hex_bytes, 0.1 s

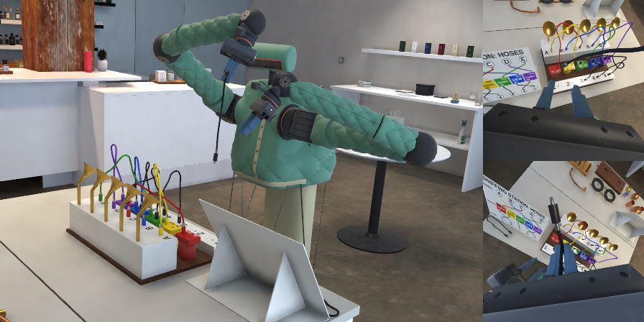R -39 160 1694, -36 86 -37, -93 -36 7, 5. L 30 334 1740, -62 76 -19, -30 0 95, 34. Base. Camera 780, 2 25 97, 100 -6 0

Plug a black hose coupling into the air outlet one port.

800800800800800800FF9800800800800800800B1E800800800
